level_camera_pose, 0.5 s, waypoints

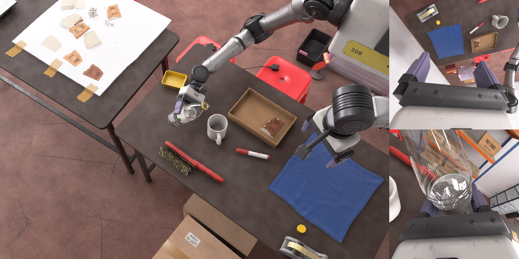R -39 1236 660, -33 20 -92, -76 -64 13, 60. L 303 779 338, -1 100 0, -43 -1 90, 94. Camera 1359, 0 90 43, 100 0 0
R490809415467520408424436513060 L576695335499600500457499590094

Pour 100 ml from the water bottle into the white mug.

R489814415462514408446416509057
